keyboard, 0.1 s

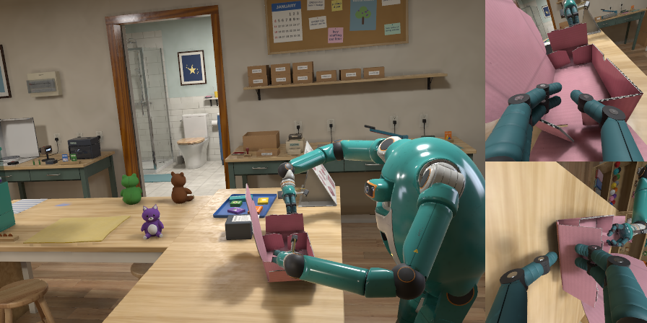R 149 628 1774, -1 70 -72, -1 -72 -70, 26, tips 0 -22 145, 12 21 147, -12 21 147. L 98 654 1470, -5 31 95, 96 27 -3, 13, tips 0 15 146, 12 -15 147, -12 -15 146. Base. Camera 732, -2 21 98, 100 8 0

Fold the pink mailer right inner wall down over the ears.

R> a1 s14 k2 L> z2
